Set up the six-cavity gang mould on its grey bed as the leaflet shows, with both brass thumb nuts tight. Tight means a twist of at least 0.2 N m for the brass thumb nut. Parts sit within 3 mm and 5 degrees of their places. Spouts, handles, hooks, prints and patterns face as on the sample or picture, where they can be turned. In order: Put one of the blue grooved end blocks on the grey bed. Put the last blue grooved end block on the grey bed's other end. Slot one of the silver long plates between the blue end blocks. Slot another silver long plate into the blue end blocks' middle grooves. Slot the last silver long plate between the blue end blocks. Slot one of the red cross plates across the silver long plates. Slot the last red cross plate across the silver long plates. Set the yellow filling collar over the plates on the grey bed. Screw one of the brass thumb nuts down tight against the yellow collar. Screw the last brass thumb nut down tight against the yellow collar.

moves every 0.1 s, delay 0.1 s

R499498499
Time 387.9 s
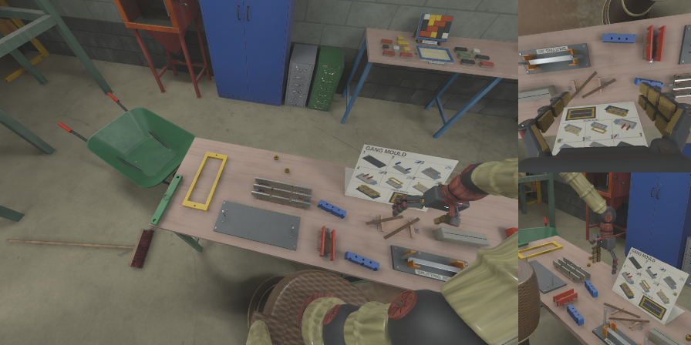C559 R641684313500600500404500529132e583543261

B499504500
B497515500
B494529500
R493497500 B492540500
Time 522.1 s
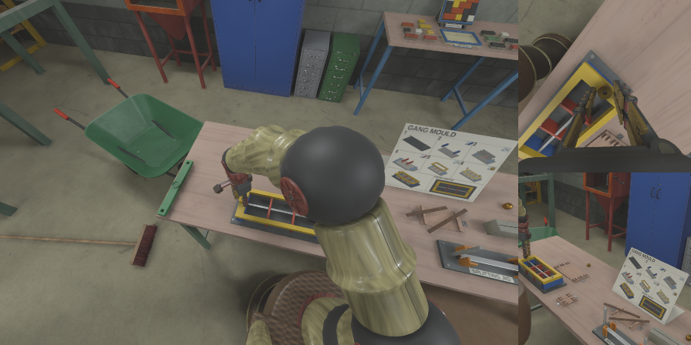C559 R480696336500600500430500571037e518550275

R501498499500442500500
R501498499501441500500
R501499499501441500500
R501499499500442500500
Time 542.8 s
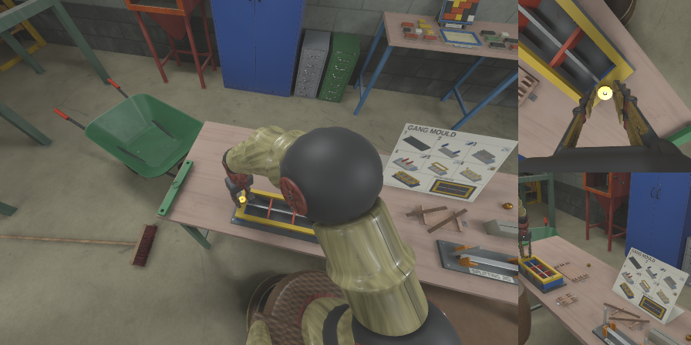C559 R480697336500600500430500428036e518551275

R500498499500445500480
R500499499500445500500
R500499498501447500500
R500498498501456500500
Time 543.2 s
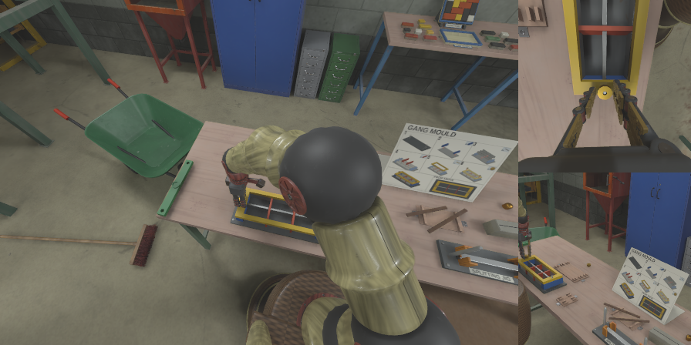C559 R479697336500600500502500400034e518551275

R501498498500469500500
R501497499500493500500
R501498499500517500500
R501498499500538500500
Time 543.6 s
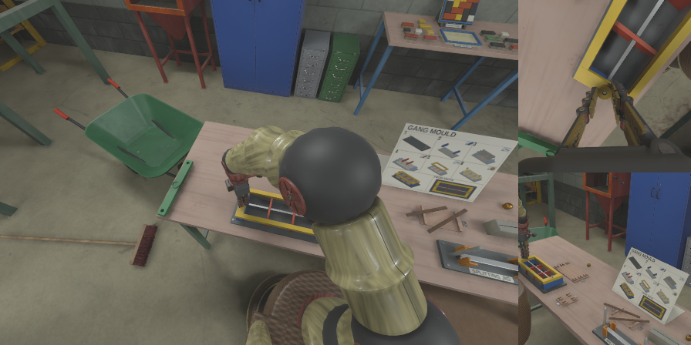C559 R479697336500600500531500405027e518551275

R501498499500551501500
R501498499500557500500
R501498499500557500500
R501498499500557500500
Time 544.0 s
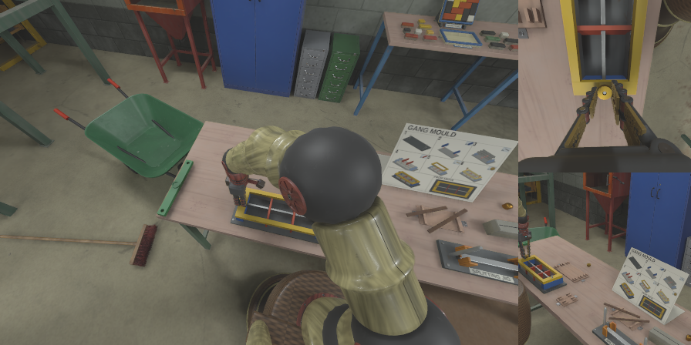C559 R479697336500600500461500408026e518551276

R501498498500557500500
R501498498500558500500
R501498498500558500500
R501498498500557500500
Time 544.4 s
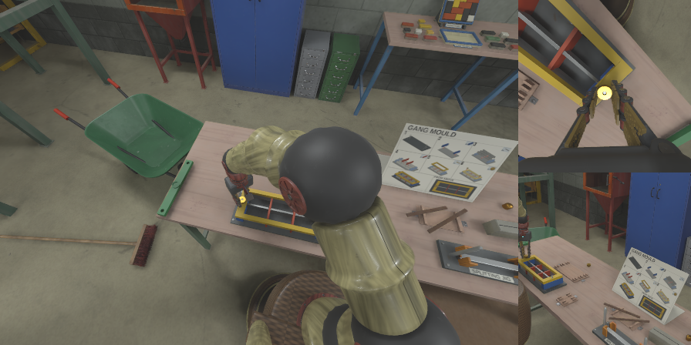C559 R479697336500600500406500466026e518551275

R501498498500557500500
R501498498500557500500
R501498497500557500500
R501498497500558500500
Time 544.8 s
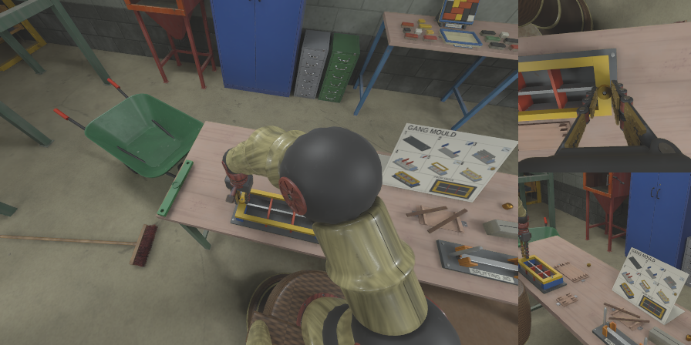C559 R479697336500600500411500545026e518551275

R501498497500558500500
R500498497500557500500
R500497497500557500500
R500497498500558500500
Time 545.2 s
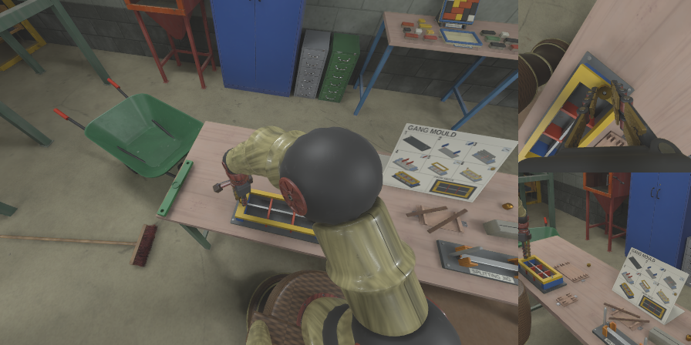C559 R479697336500600500471500596026e518551275

R500497498500558500500
R501498498500549500500
R500498498501536501500
R500498498500520500500
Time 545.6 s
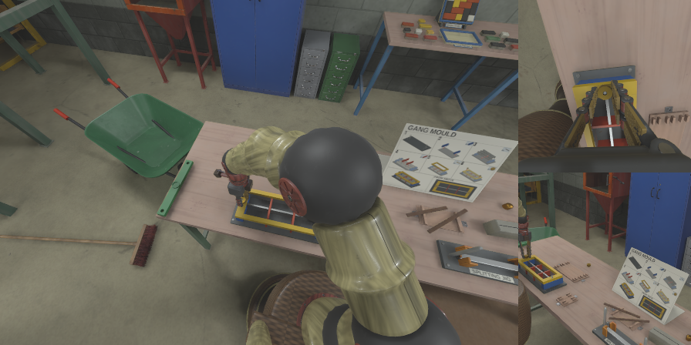C559 R479697336500600500541500591027e518551275

R501498498
R501498498500502500500
hold
R501498498500503500500
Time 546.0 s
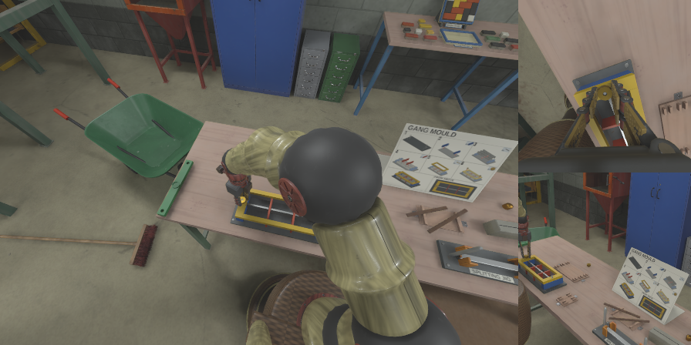C559 R479697336500600500551500586026e518551275

R501498498500514500500
R501498498500524500500
R502498497499520500500
hold
